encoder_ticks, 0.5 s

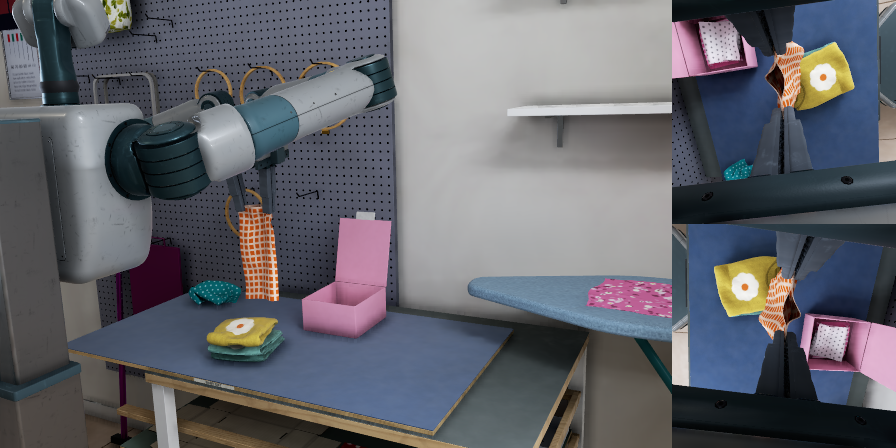R joints 108 26 -101 108 97 -74 -9, 588 -50 381, 15 12 -98, 99 -2 14, 2. L joints 86 24 -72 107 84 -100 -9, 588 37 381, 14 -11 -98, -99 -1 -14, 2. Torso joints 744. Base. Camera -730 -1014 657, 85 50 -20, 50 -87 -4
3274,2349,899,3279,3148,1201,1949,2,3023,2316,1233,3265,3000,916,1950,2,744,0,0,2048

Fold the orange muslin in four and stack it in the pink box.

3274,2342,899,3273,3152,1196,1948,0,3022,2319,1234,3266,3001,916,1948,0,744,-2,-104,2047
